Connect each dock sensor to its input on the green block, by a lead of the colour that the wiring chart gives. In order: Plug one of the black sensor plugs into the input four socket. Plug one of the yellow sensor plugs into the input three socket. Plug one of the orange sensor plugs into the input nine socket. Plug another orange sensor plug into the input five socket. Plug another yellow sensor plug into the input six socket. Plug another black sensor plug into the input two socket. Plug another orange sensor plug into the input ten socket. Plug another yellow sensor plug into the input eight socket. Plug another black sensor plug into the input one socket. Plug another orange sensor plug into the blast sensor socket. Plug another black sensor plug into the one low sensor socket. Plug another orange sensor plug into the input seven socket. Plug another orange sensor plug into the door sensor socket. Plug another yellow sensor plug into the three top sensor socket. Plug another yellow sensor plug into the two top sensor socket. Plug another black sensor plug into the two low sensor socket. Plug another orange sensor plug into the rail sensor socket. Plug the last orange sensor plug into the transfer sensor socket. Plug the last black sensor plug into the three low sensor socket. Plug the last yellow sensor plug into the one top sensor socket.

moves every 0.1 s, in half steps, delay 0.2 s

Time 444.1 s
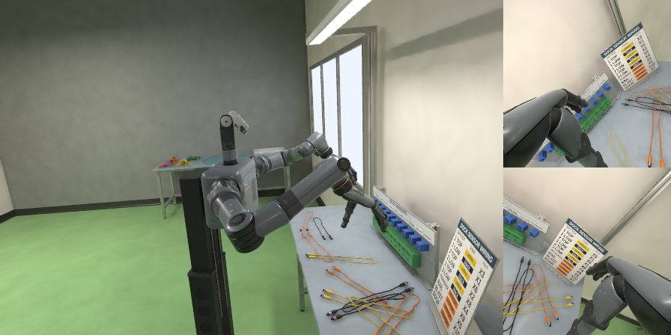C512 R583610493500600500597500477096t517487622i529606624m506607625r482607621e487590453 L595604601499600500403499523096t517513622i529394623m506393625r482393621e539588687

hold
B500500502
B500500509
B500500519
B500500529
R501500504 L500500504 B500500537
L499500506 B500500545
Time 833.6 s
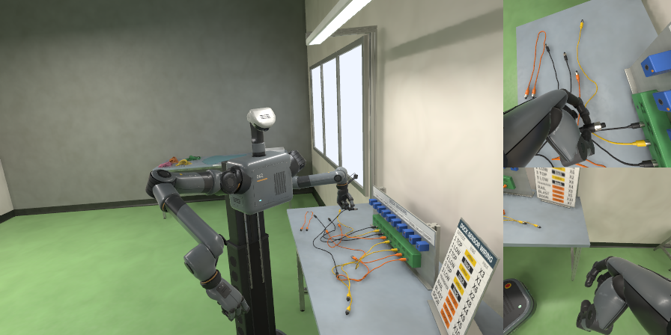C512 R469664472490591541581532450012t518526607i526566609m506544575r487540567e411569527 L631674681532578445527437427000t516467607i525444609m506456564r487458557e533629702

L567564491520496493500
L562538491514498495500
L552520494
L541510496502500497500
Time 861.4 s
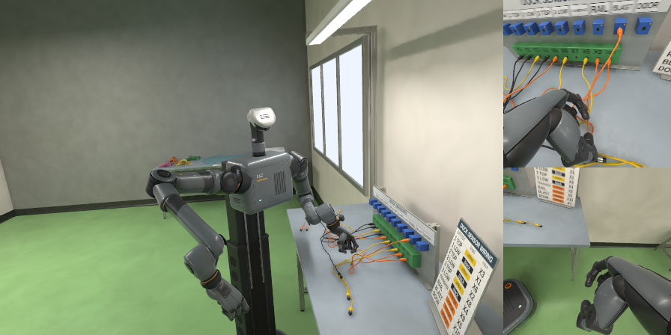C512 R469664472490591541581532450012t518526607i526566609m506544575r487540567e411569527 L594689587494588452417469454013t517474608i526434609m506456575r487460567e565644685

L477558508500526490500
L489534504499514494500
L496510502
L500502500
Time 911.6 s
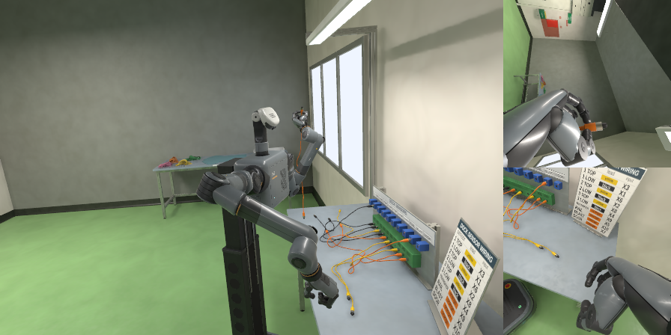C512 R539664475473591532594532490012t518526607i526566609m506544575r487540567e462569499 L577527744544437564582498443001t517467608i525444609m506455564r486457556e548639714

hold
hold
hold
hold
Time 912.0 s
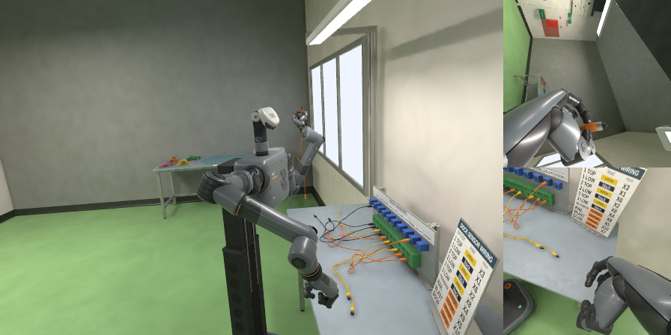C512 R539664475473591532594532490012t518526607i526566609m506544575r487540567e462569499 L577527744544437564582498443001t517467608i525444609m506455564r486457556e548639714

hold
hold
hold
hold
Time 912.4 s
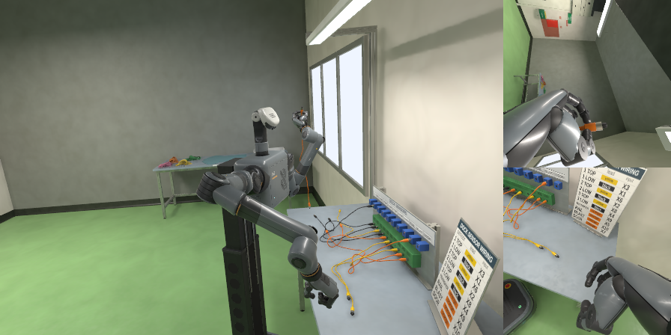C512 R539664475473591532594532490012t518526607i526566609m506544575r487540567e462569499 L577527744544437564582498443001t517467608i525444609m506455564r486457556e548639714

hold
hold
hold
hold
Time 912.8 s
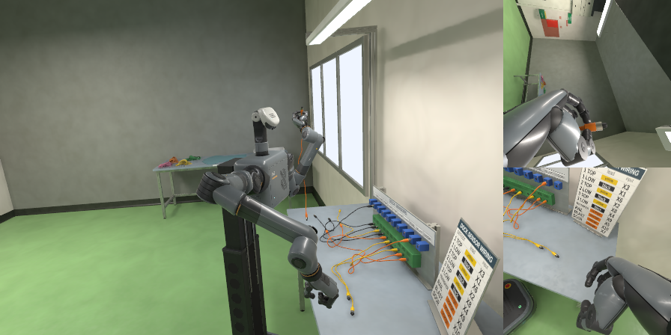C512 R539664475473591532594532490012t518526607i526566609m506544575r487540567e462569499 L577527744544437564582498443001t517467608i525444609m506455564r486457556e548639714

hold
hold
hold
hold
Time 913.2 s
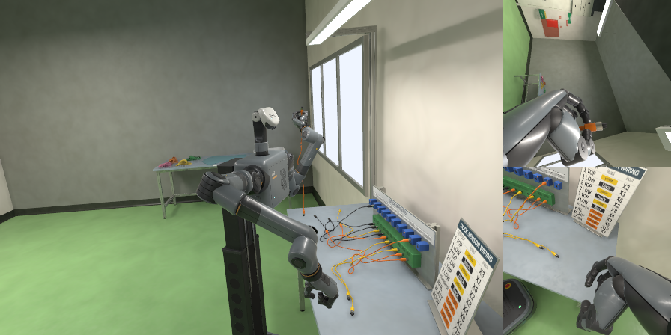C512 R539664475473591532594532490012t518526607i526566609m506544575r487540567e462569499 L577527744544437564582498443001t517467608i525444609m506455564r486457556e548639714

hold
hold
hold
hold
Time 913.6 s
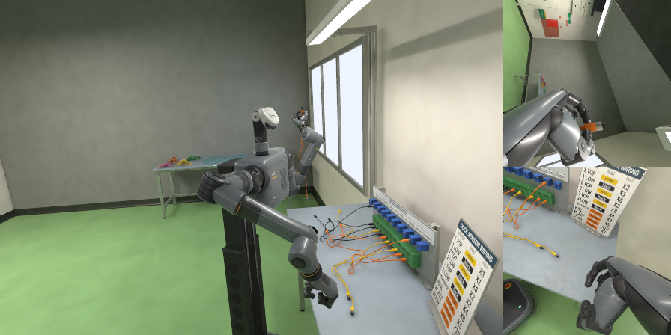C512 R539664475473591532594532490012t518526607i526566609m506544575r487540567e462569499 L577527744544437564582498443001t517467608i525444609m506455564r486457556e548639714

hold
hold
hold
hold
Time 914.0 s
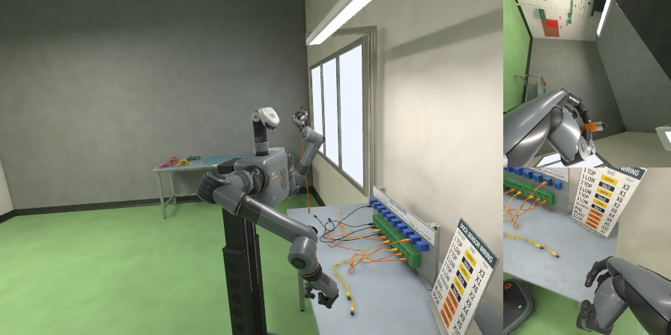C512 R539664475473591532594532490012t518526607i526566609m506544575r487540567e462569499 L577527744544437564582498443001t517467608i525444609m506455564r486457556e548639714

hold
hold
hold
hold
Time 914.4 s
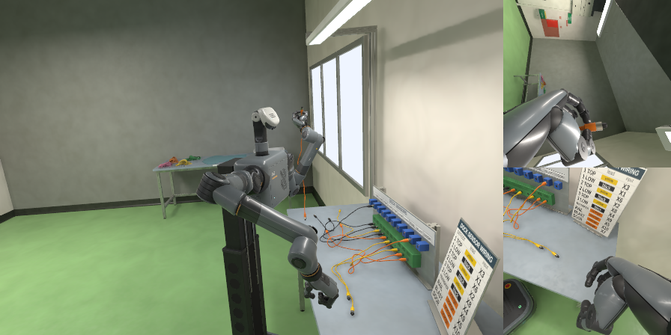C512 R539664475473591532594532490012t518526607i526566609m506544575r487540567e462569499 L577527744544437564582498443001t517467608i525444609m506455564r486457556e548639714

hold
hold
hold
hold
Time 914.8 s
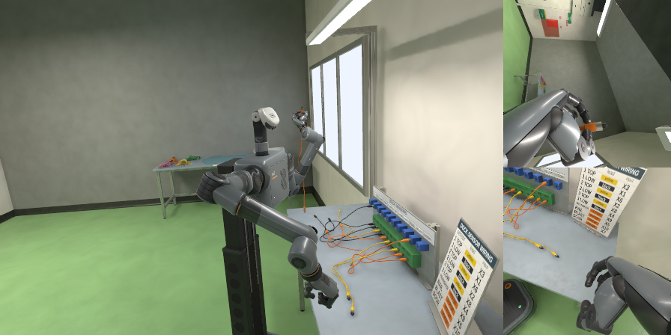C512 R539664475473591532594532490012t518526607i526566609m506544575r487540567e462569499 L577527744544437564582498443001t517467608i525444609m506455564r486457556e548639714

hold
hold
hold
hold
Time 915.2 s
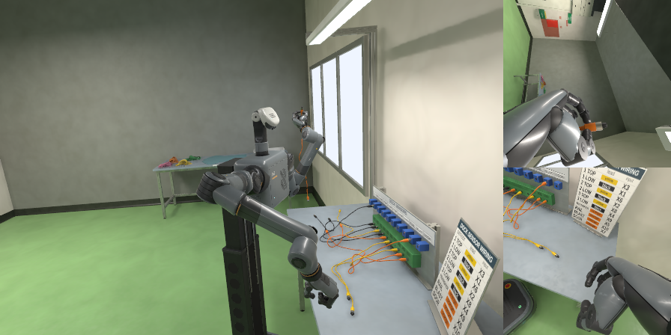C512 R539664475473591532594532490012t518526607i526566609m506544575r487540567e462569499 L577527744544437564582498443001t517467608i525444609m506455564r486457556e548639714

hold
hold
hold
hold
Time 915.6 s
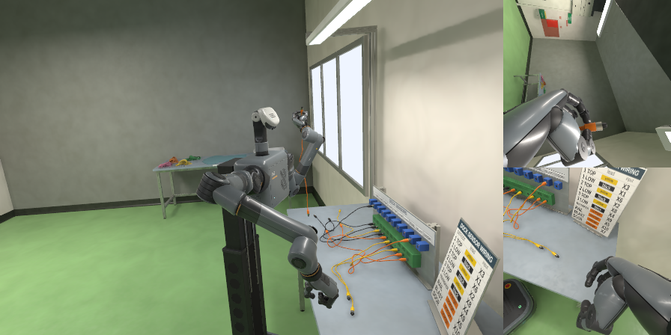C512 R539664475473591532594532490012t518526607i526566609m506544575r487540567e462569499 L577527744544437564582498443001t517467608i525444609m506455564r486457556e548639714

hold
hold
hold
hold
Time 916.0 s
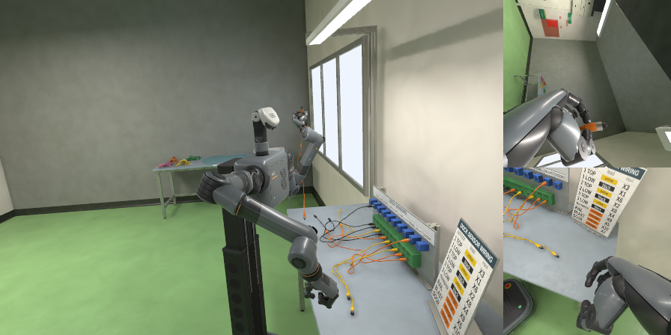C512 R539664475473591532594532490012t518526607i526566609m506544575r487540567e462569499 L577527744544437564582498443001t517467608i525444609m506455564r486457556e548639714

hold
hold
hold
hold
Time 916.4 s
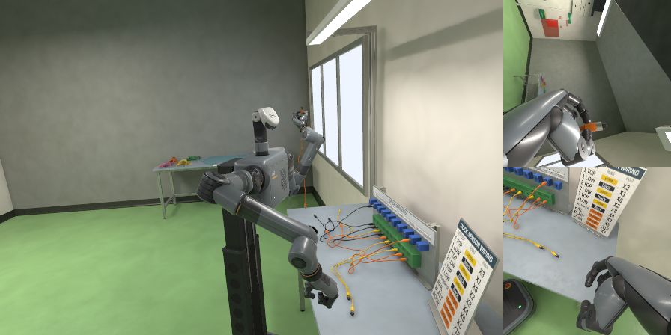C512 R539664475473591532594532490012t518526607i526566609m506544575r487540567e462569499 L577527744544437564582498443001t517467608i525444609m506455564r486457556e548639714

hold
hold
hold
hold
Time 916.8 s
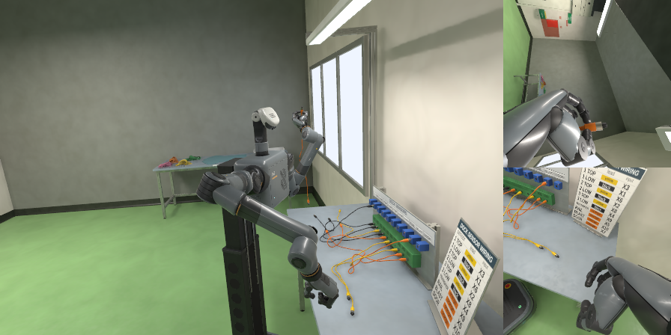C512 R539664475473591532594532490012t518526607i526566609m506544575r487540567e462569499 L577527744544437564582498443001t517467608i525444609m506455564r486457556e548639714

hold
hold
hold
hold
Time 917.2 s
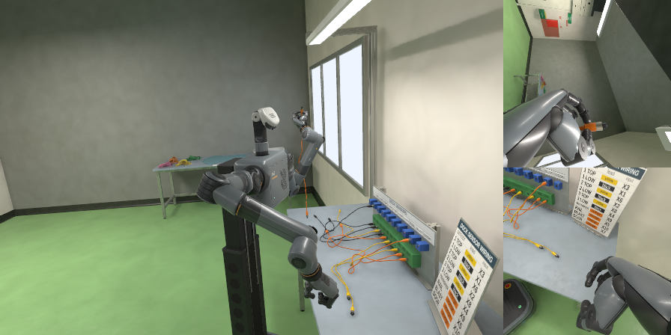C512 R539664475473591532594532490012t518526607i526566609m506544575r487540567e462569499 L577527744544437564582498443001t517467608i525444609m506455564r486457556e548639714

hold
hold
hold
hold
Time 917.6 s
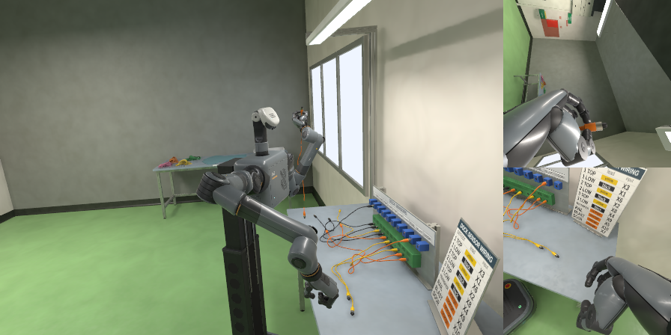C512 R539664475473591532594532490012t518526607i526566609m506544575r487540567e462569499 L577527744544437564582498443001t517467608i525444609m506455564r486457556e548639714

hold
hold
hold
hold
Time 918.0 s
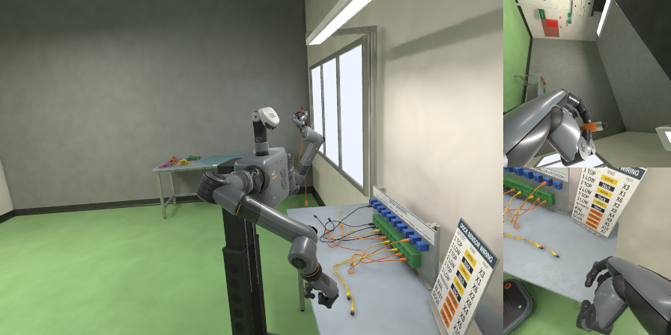C512 R539664475473591532594532490012t518526607i526566609m506544575r487540567e462569499 L577527744544437564582498443001t517467608i525444609m506455564r486457556e548639714

hold
hold
hold
hold
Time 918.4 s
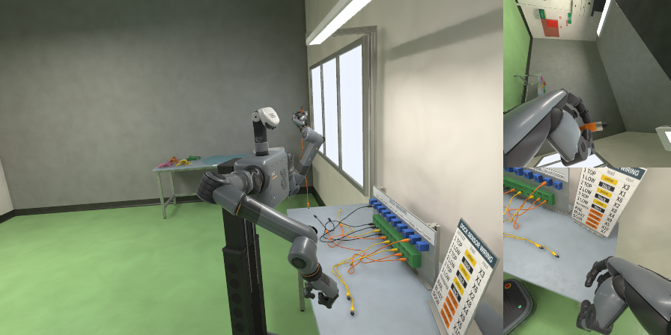C512 R539664475473591532594532490012t518526607i526566609m506544575r487540567e462569499 L577527744544437564582498443001t517467608i525444609m506455564r486457556e548639714

L500502491505496502500
L499504480508492503500
L498506479509492504500
L498508479509492504500
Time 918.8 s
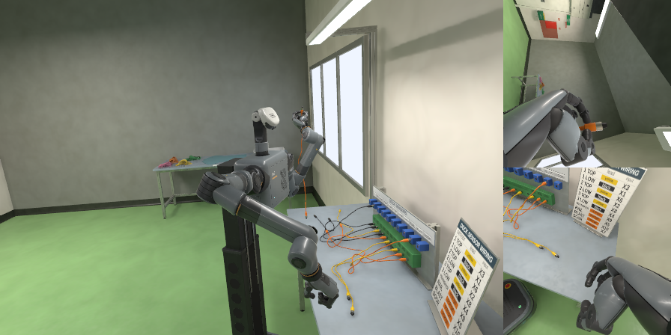C512 R539664475473591532594532490012t518526607i526566609m506544575r487540567e462569499 L577528743543436564583501445001t517467608i525444609m506455564r486457556e547640714

L498508479509492504500
L497506477509494504500e473504500
L497506477508494503500e473502500
L497506477510494502500e479502497
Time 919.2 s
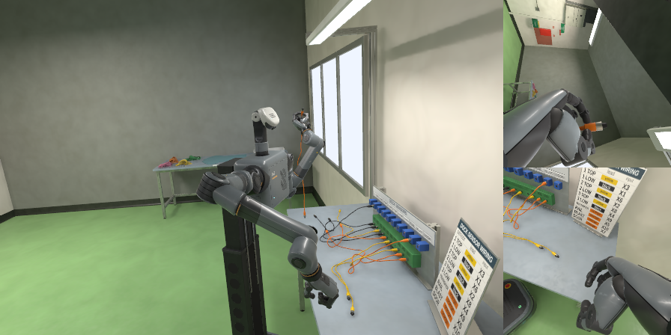C512 R539664475473591532594532490012t518526607i526566609m506544575r487540567e462569499 L576529738541433562586507450001t517467608i525444609m506455564r486457556e543641713

L498508479510494502500e480504497
L496508479507494501500e483504497
L496506479507494501500
L498506479507496501500
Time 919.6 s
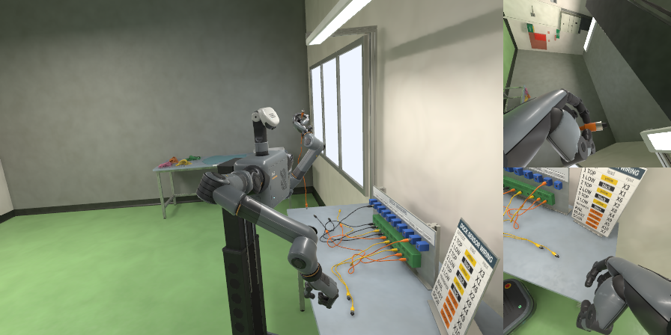C512 R539664475473591532594532490012t518526607i526566609m506544575r487540567e462569499 L576531733539430559588511454001t517467608i525444609m506455564r486457556e538642712

L497506477506496499500
L495506478506496499500
L496506479508496498500
L499510476
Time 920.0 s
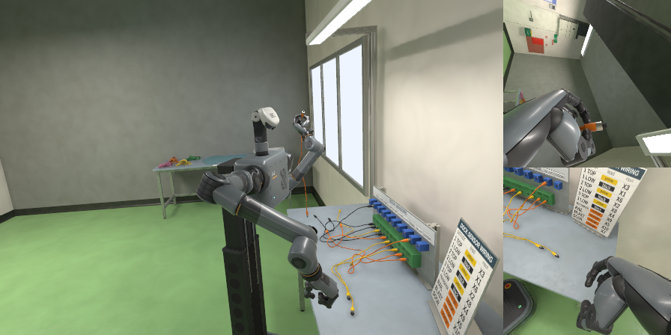C512 R539664475473591532594532490012t518526607i526566609m506544575r487540567e462569499 L575532728537427557590513458001t517467608i525444609m506455564r486457556e535643712

L516530461501502497500e501506493
L538552443497506495500e511512486
L551564423495514494500t501493497i499507496e526518476
L555566409491522496500t501491496i499508495e540522469
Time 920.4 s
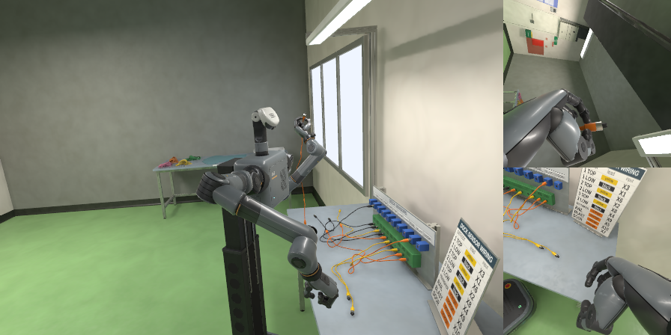C512 R538664475473591532594532490012t518526607i526566609m506544575r487540567e462569499 L577537720536425555590513459001t517467608i525444609m506455564r486457556e533644710

L558556401487532497500t501490496i499509495e556522465
L558544397487540497500t502489495i499510494
L553536392488548499500t503488495i499511494
L550532390487552502500t504487494i499512493
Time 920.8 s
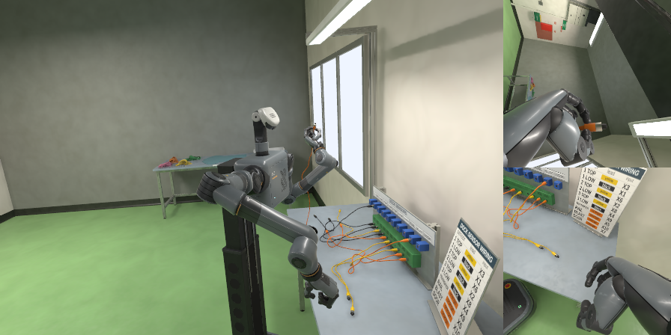C512 R539664475473591532594532490012t518526607i526566609m506544575r487540567e462569499 L589551700544428554581506442000t515467608i525444609m506455564r486457556e542648704

L545536390488554506500
L541542390488556511500
L535552397487558513500
L534562402484560517500
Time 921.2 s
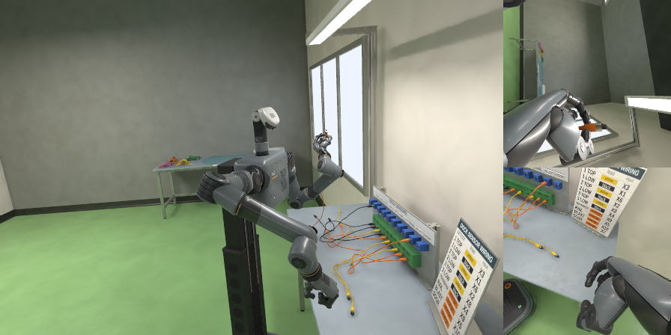C512 R539664475473591532594532490012t518526607i526566609m506544575r487540567e462569499 L600559676564434540553500415000t515466608i525444609m506455564r486457556e554652692

L531570410484558522500
L533574418484556526500
L535576424484554530500
L537578427486554534500
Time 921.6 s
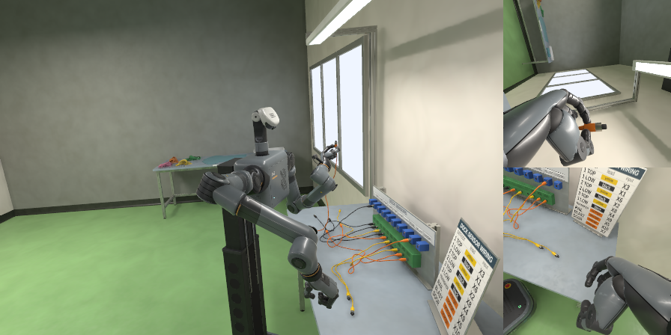C512 R539664475473591532594532490012t518526607i526566609m506544575r487540567e462569499 L607574655584448516514493401000t515466608i525444609m506455564r486457556e551655683

L540580433486552534500
L542582436487552536500
L541586439487552536500
L537590441488552538500e450496516
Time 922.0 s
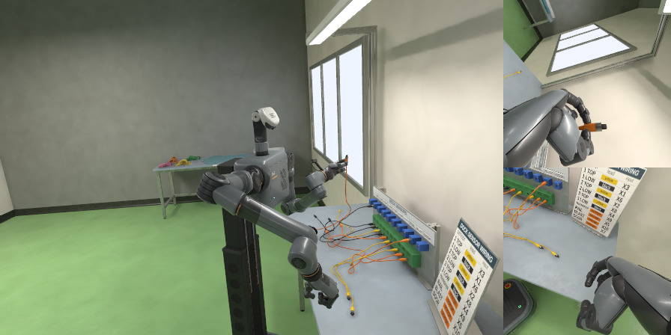C512 R539664475473591532594532490012t518526607i526566609m506544575r487540567e462569499 L616592638594470485479480404000t515466608i525444609m506455564r486457556e542657682

L535596444485548541500e428498496
L530602449483542542500e437498491
L528610457487534545500e462496497
L526618467491526549500e484500495
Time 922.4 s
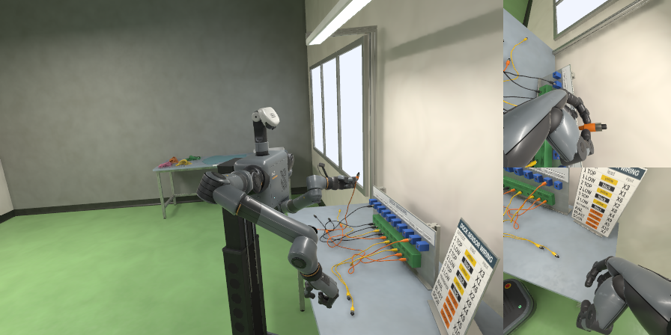C512 R539664475473591532594532490012t518526607i526566609m506544575r487540567e462569499 L624613624589493454455459420000t515466608i525444609m506455564r486457556e531657684

L522622478498514553500e496504479
L519622484507506555500e511510463
L512620485517500556500e523512448
L508618480523496555500e536512437
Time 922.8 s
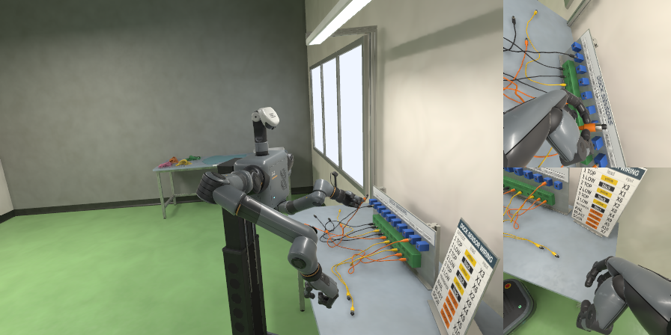C512 R539664475473591532594532490012t518526607i526566609m506544575r487540567e462569499 L628640617578520441462440430000t515466608i525444609m506455564r486457556e526657682

L509614478526494556500e547510429
L513612478529492557500e559506426
L522608482532488554500e570500422
L533602486533484548500e581492425
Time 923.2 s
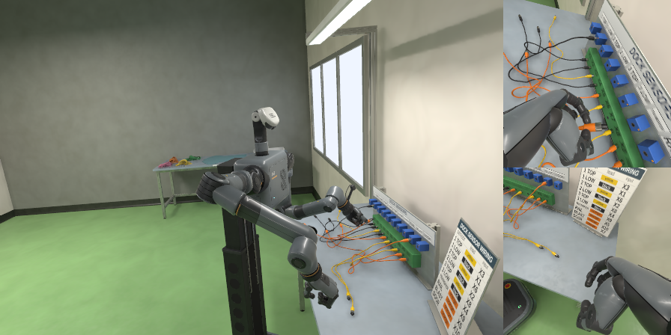C512 R538664475473591532594532490012t518526607i526566609m506544575r487540567e462569499 L630667613563559450490443419000t515466608i525444609m506455564r486457556e533659669

L545590491530480541500e591482436
L555578499525476532500e593474444
L558556504520480521500
L554536504513488512500
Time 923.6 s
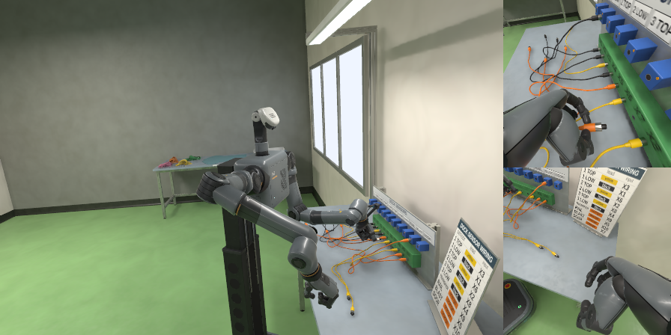C512 R539664475473591532594532490012t518526607i526566609m506544575r487540567e462569499 L637689611543587474518464408000t515466608i525444609m506455564r486457556e550657654

L544518502504494504500
L534508501501498502500
L519502502
L507500501t503490496i499509495m500500499
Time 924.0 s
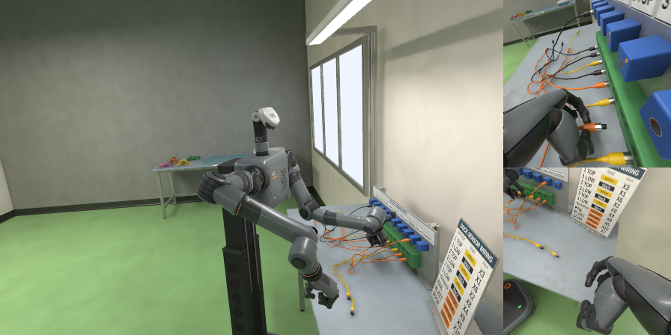C512 R539664475473591532594532490012t518526607i526566609m506544575r487540567e462569499 L648697612537592485528473408000t515466608i525444609m506455564r486457556e564652646

L502500499499500498500t503494498i500506497
L500500500
hold
hold
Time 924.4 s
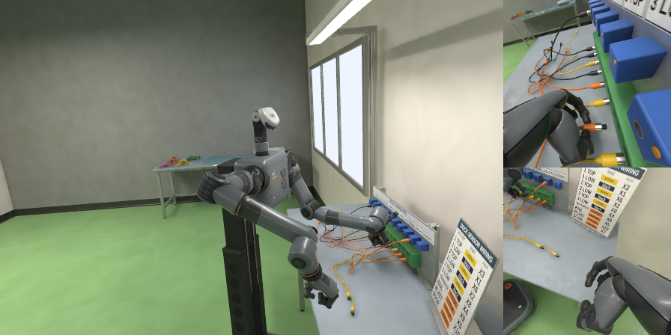C512 R539664475473591532594532490012t518526607i526566609m506544575r487540567e462569499 L649697612537592485528473408000t515466608i525444610m506455563r486457556e566651645

hold
hold
hold
hold
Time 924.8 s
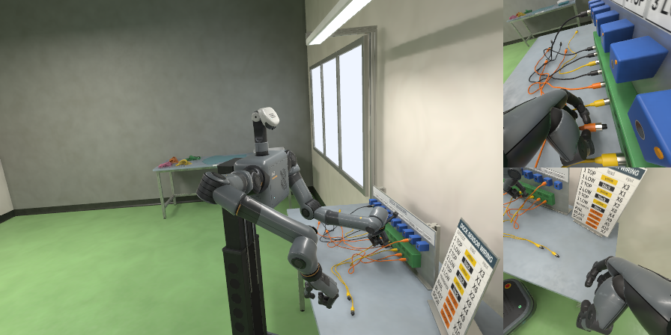C512 R539664475473591532594532490012t518526607i526566609m506544575r487540567e462569499 L649697612537592485528473408000t516467608i525444610m506455563r486457556e566651645

hold
hold
hold
hold
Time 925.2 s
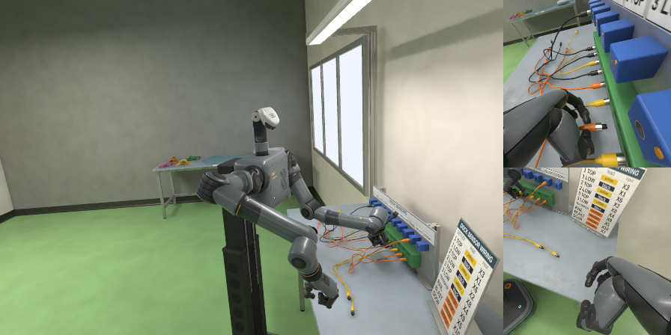C512 R539664475473591532594532490012t518526607i526566609m506544575r487540567e462569499 L649697612537592485528473408000t516467608i525444610m506455563r486457556e566651645

hold
hold
hold
hold
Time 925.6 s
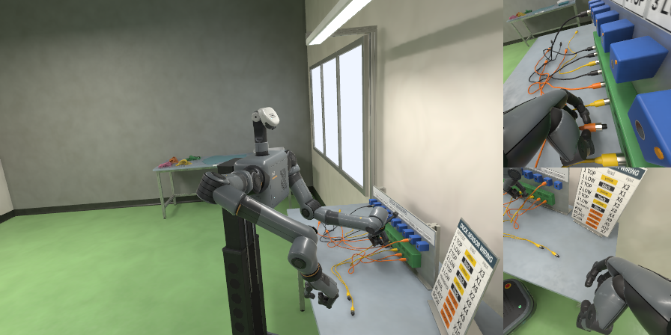C512 R539664475473591532594532490012t518526607i526566609m506544575r487540567e462569499 L649697612537592485528473408000t516467608i525444610m506455563r486457556e566651645

hold
hold
hold
hold
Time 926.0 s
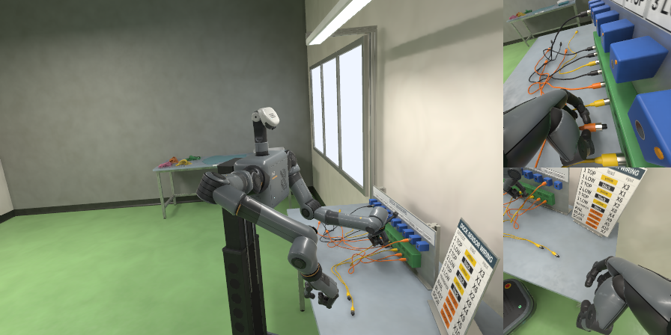C512 R539664475473591532594532490012t518526607i526566609m506544575r487540567e462569499 L649697612537592485528473408001t516467608i525444610m506455563r486457556e566651645

hold
hold
hold
hold
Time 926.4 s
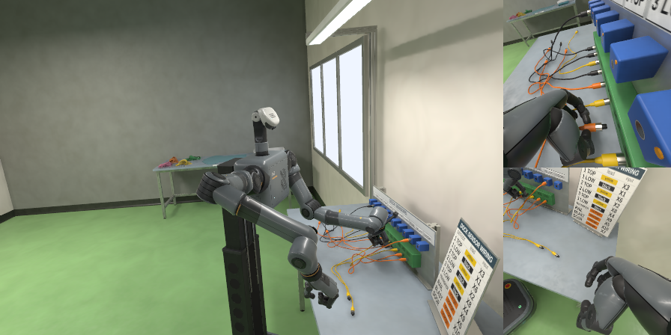C512 R539664475473591532594532490012t518526607i526566609m506544575r487540567e462569499 L649697612537592485528473408001t516467608i525444610m506455563r486457556e566651645

L509500500501494502500
L516500501500490504500
L517500498500494504500
L515500499
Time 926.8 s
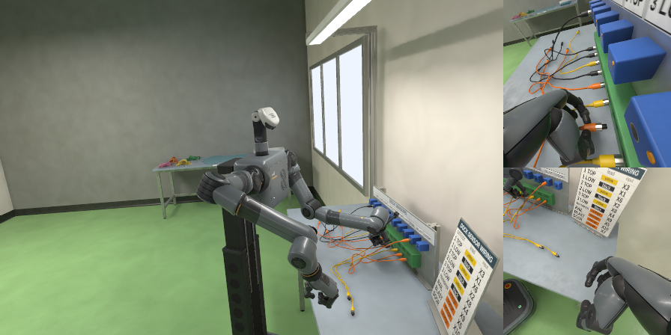C512 R538664475473591532594532490012t518526607i526566609m506544575r487540567e462569499 L651697612537592486531474409001t516467608i525444610m506455563r486457556e567650644

L514500502
L512498501
L507498501
Lt502492496i499508495m500500501
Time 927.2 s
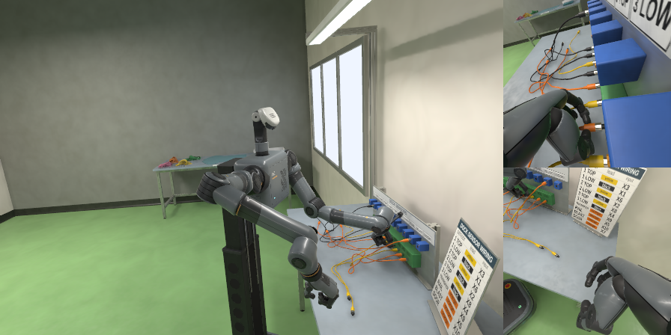C512 R539664475473591532594532490012t518526607i526566609m506544575r487540567e462569499 L654697612535593487533474409000t516467608i525444610m506455563r486457556e571648642

Lt502491496i499509495
Lt502490495i499510494
Lt503489495i499511493
Lt504488494i499512492
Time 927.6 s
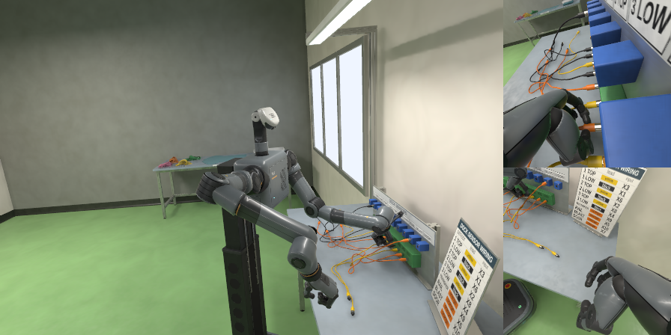C512 R538664475473591532594532490012t518526607i526566609m506544575r487540567e462569499 L654697612536592487533474409000t515466608i525444610m506455564r486457556e571647642

Lt504487494
L504500498
hold
hold
